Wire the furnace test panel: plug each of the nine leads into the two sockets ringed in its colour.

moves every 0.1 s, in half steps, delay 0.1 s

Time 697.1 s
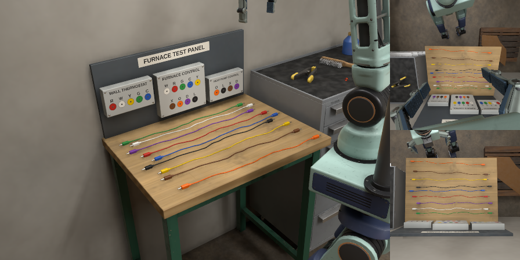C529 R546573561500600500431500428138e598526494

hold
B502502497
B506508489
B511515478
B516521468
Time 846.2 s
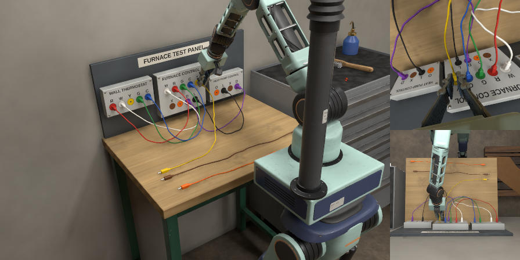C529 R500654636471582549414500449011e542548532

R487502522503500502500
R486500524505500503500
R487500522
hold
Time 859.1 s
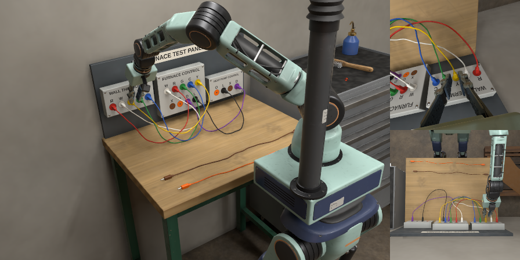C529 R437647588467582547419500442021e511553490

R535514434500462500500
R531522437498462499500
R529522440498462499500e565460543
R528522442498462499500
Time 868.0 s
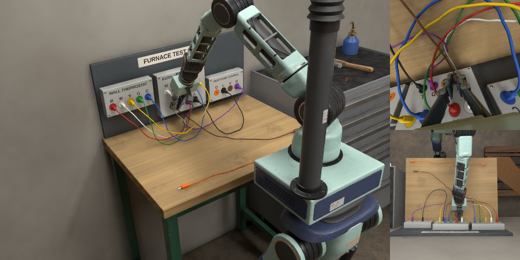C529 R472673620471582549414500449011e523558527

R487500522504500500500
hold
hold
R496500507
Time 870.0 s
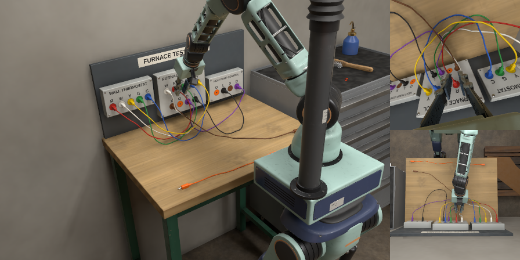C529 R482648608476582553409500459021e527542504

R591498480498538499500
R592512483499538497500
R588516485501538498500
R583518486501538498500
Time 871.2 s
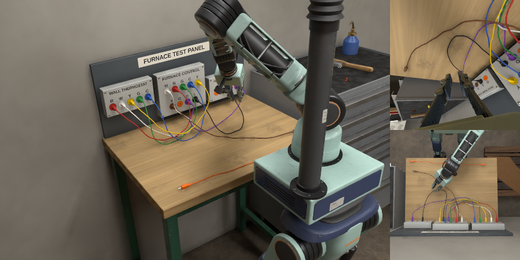C529 R536658598523582552409499541021e510554487

R578524486499538497500
R576524485500538500500
R579526484500538500500
R581526485498536499500
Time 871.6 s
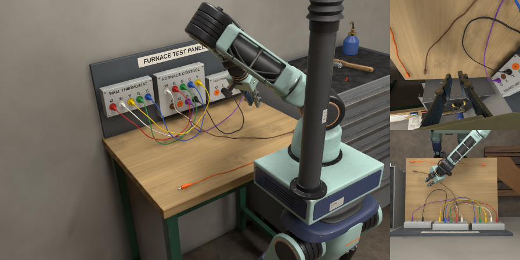C529 R554663594537582544424500565021e503562491

R582530484498536499500
R582532484500536500500
R586534481500536500500
R587538482500536500500
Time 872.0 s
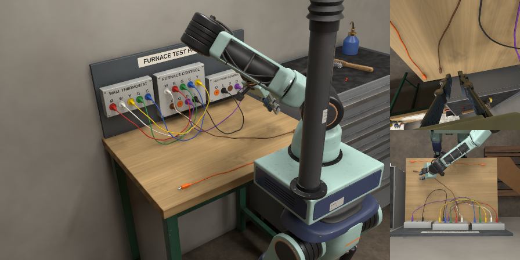C529 R572670590547582532445500583021e501569502

R583538482501534498500
R566536483500526500500
R542526488500514500500
R519512495500506500500
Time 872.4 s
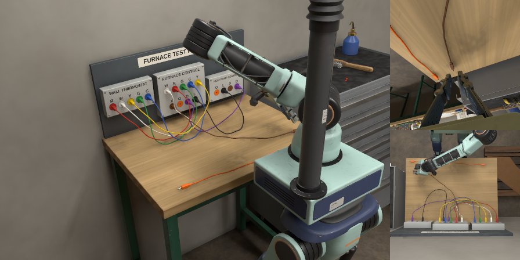C529 R587678587553582522462500593021e502575514

hold
hold
hold
R499518502e493520508
R499536502500502500500e491530515
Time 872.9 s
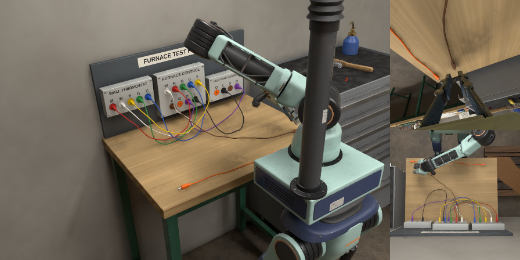C529 R587679587553582521463500593021e501576515

R499544502e497530521
R500540500500502500500e500522519
R500534500e501514517
R500524500e502508513
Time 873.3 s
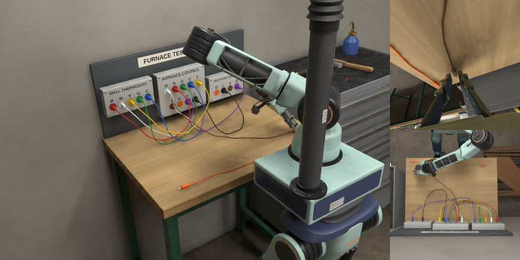C529 R587688587554582520464500593021e500582519

R500512500e501504505
Re502502504
R500506500
hold
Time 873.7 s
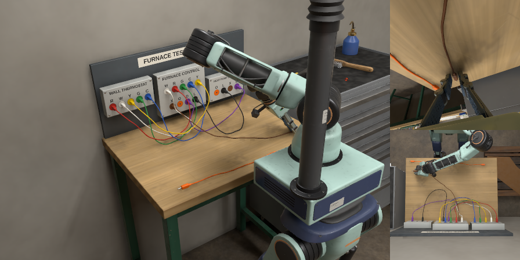C529 R587690587554582521464500593021e500583519

R500506500500500500490
R500506500500500500490
R500506500500500500490
R499504502499500502494
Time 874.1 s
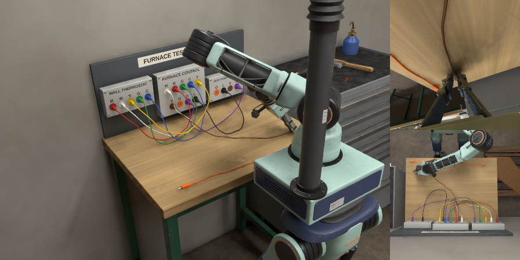C529 R587690587554582521464500593012e500583519

R499504502499500502494
R499504502500500500494
R500500500
R500478500499496502500
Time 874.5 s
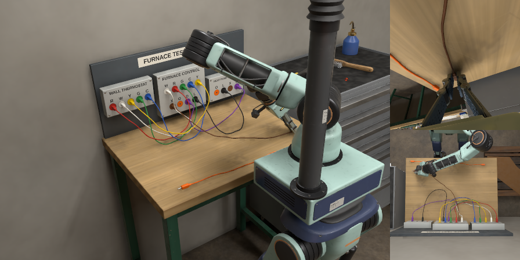C529 R587690587554582521465500593011e500583519

R500450500499490502500
R497428501500480500500
R494420506500470500500
R492424509500466500500
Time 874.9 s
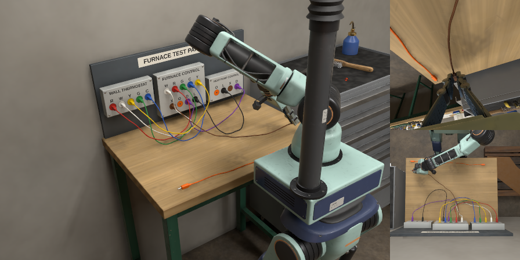C529 R587676588550582528451500587011e506567513

R489430514501464498500
R480442525499464497500
R472456539498466499500
R467468548500466500500
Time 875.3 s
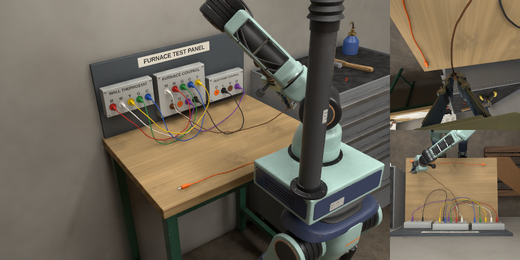C529 R582663593541582540429500571011e517551506

R465476551502464501500
R464484553500464500500
R464490553500464500500
R462492552502464501500
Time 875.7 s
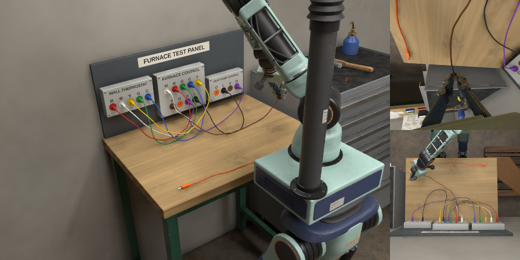C529 R575659605529582549413501549011e529543509

R463494550502464501500
R463496550501466503500
R462498552501464503500
R462500552500464500500
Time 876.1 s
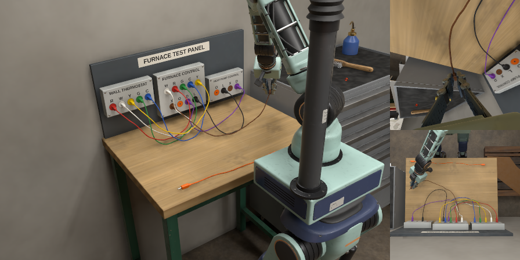C529 R566658616514582555403500524011e545538517

R462500552500464500500
R462504552501464503500
R463506550501464503500
R462510552499462502500
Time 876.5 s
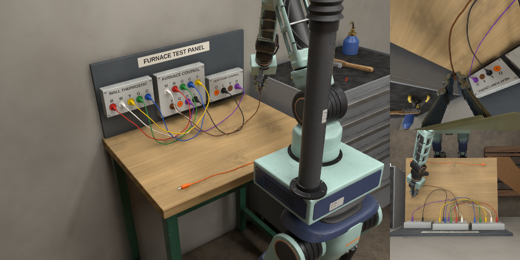C529 R558659628499582557400501497011e560538527

R459516553500464500500
R461522554502464501500
R462528552499464502500
R461534554499464502500
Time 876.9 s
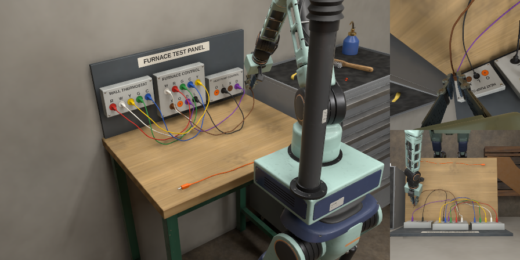C529 R550663640484582555405501470011e573545539

R462542552501466503500
R468546542501472503500
R476542532499480502500
R486528515500490500500
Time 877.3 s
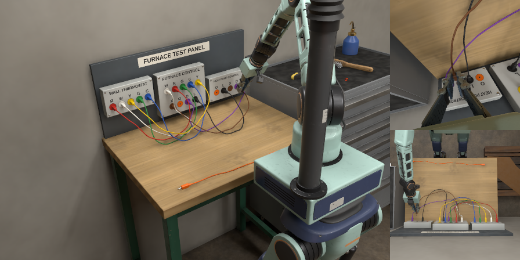C529 R543672650472582550413500450011e581557551

hold
R501502498
R500502500
hold
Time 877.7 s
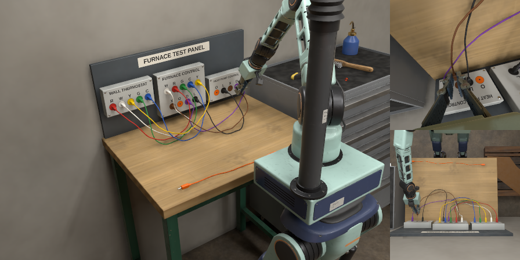C529 R542673651471582550414500449011e581558552

hold
R497500505
R489498514
R486498520
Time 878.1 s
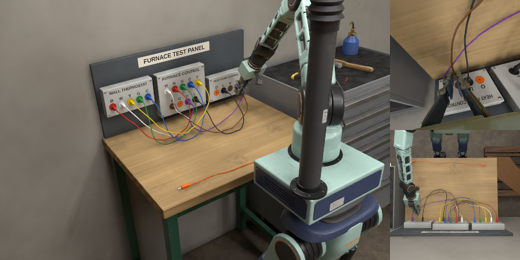C529 R541673652471582550414500449011e580559552

R485498521
R489500519
R491500515
R493500512
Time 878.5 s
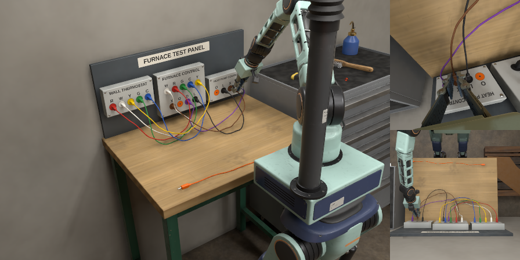C529 R539673656471582549414500449011e577562554

R494500510
R495500509
hold
hold
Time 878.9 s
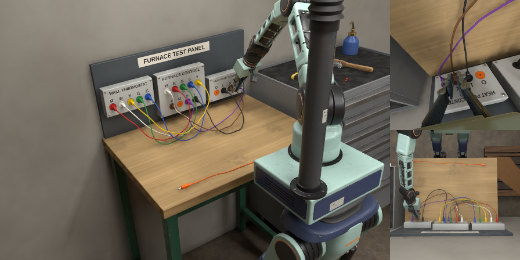C529 R538673658471582549414500449011e576563555

R498498503
R495500509
R491500515502500501500
R489500519503500502500
R487500522
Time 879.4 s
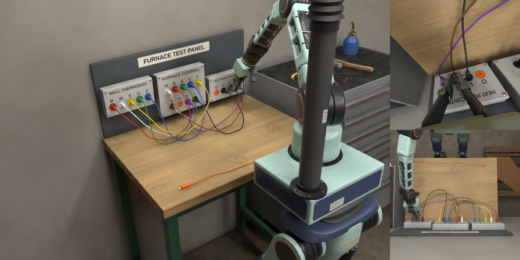C529 R537673659471582549414500449011e575564556

R489500519503500502500
hold
hold
R495498504502502501500
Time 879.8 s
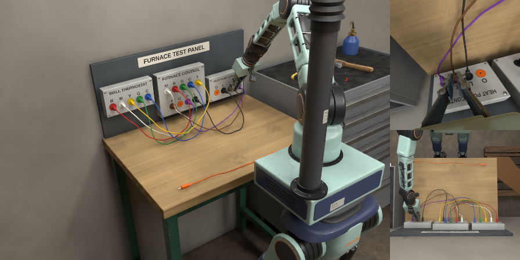C529 R537673660471582549414500449011e575565557

R499500497500502500500
R500500496
hold
hold
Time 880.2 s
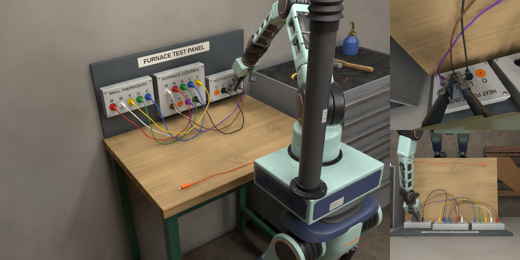C529 R537673660471582550414500450011e575564556

R502500497500498500510
hold
hold
hold
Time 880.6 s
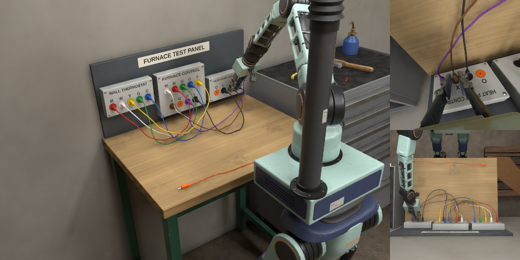C529 R537673659471582549414500449021e575564556

R503490490
R508470472
R506454448500496500500
R497454424500486500500
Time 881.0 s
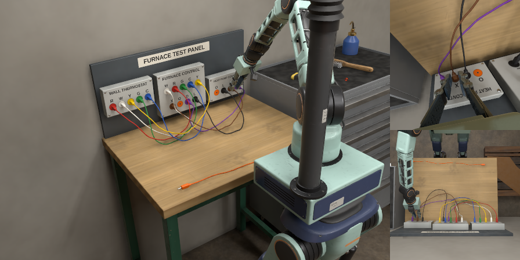C529 R538667653470582549415500448021e578557551

R484466409498478499500
R474482403498474499500
R465494402498472499500
R462500400499470502500
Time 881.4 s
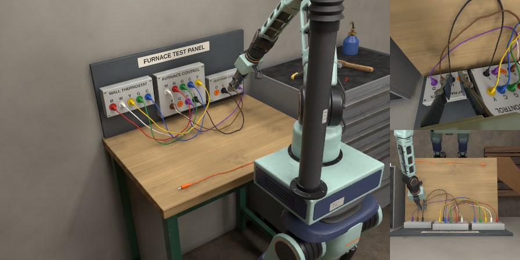C529 R532662632463582543425501433021e585548541

R462502403499470502500
R464504404497470501500
R461506402497468501500
R459506401500468500500
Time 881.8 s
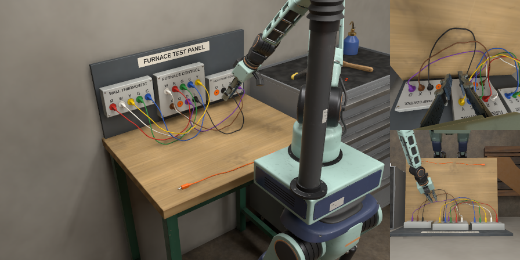C529 R524663610454582533442500418021e593545535

R461506405500468500500
R461506402497466501500
R462508403497468501500
R462508403499468502500
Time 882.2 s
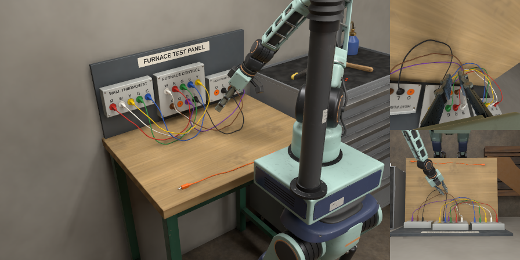C529 R515664589447582521464501407021e597544533

R461508405499466502500
R461508405498466499500e497500501
R461510402498466499500e489500503
R461510402499468502500e490502508
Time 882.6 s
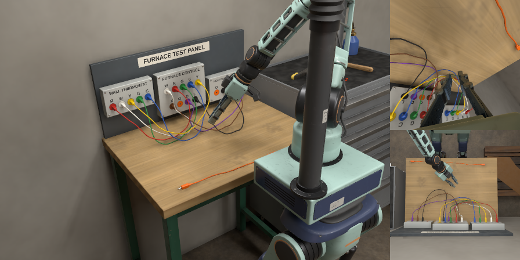C529 R507666567444582507488501401021e597544533

R462510403499468502500e487506513
R463512406498468499500
R461514402498468499500
R462514403499470502500
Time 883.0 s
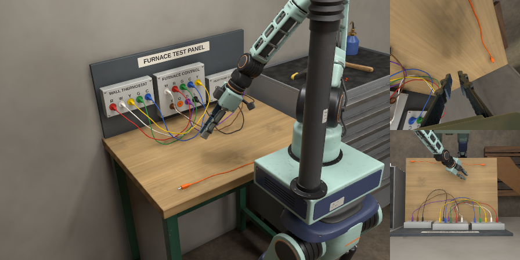C529 R498669546444582493513500401021e592544535

R464516404499472502500
R465518407500472500500
R463522406500472500500
R466526405498474499500
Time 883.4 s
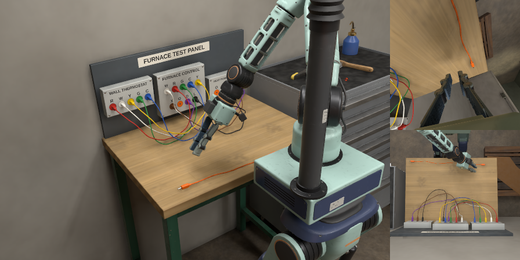C529 R490673525446582481534501406021e582547540

R470528414498478499500
R474528431499484502500
R484520456499490502500
R495508481
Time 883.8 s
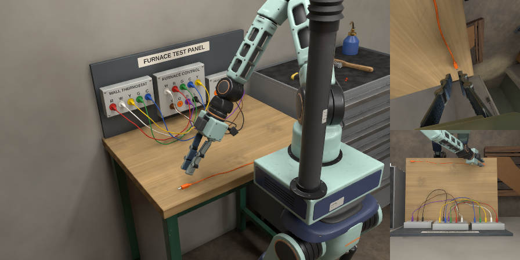C529 R484679510449582474545500411021e569551545

hold
R500500500
hold
R499510502
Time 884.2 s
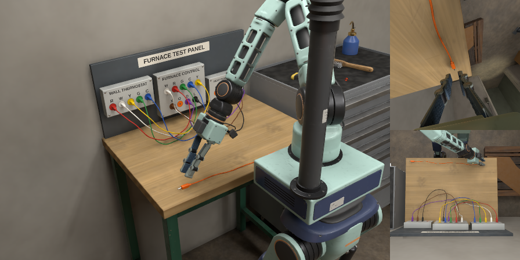C529 R484679509449582474546500411021e569551545

R500528500
R500540500
R500542500
R502538501
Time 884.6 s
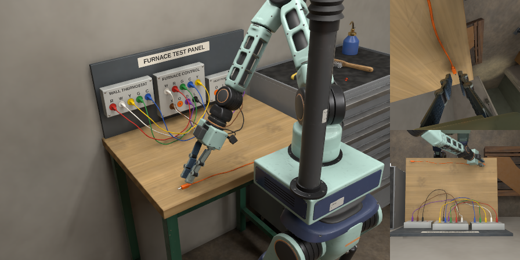C529 R484686509449582473546500411021e565558551

R502530501
R500518500
R500508500
hold
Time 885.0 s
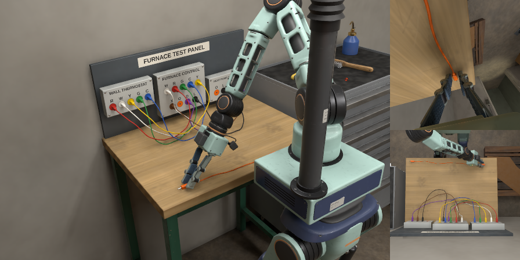C529 R484690509449582474546500411021e563561553

hold
R499508502501500498490
R499508502501500498490
R500508500501500498490
R499508502501500498482
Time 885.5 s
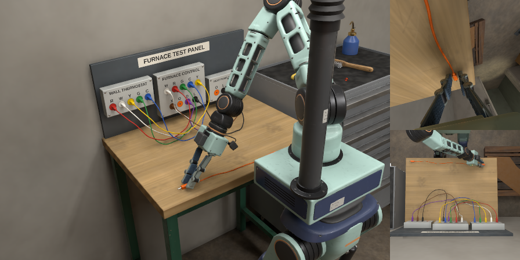C529 R484690509449582473546500411013e563561553

hold
hold
hold
hold
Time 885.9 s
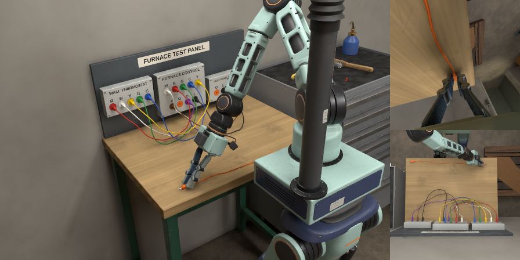C529 R484690509449582473546500411011e563561553

R498490503500504500500
R501462505500506500500
R507428509500512500500
R512408519500524500500
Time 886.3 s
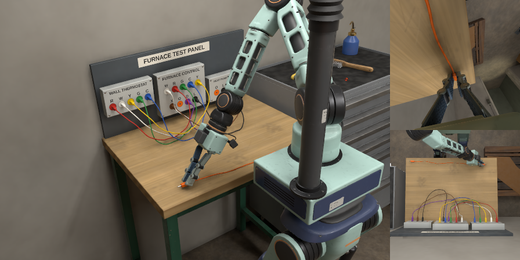C529 R484684510448582475543500410011e568553547

R513404536500532500500
R512414554499536502500
R509430571499536502500
R505446585499538502500
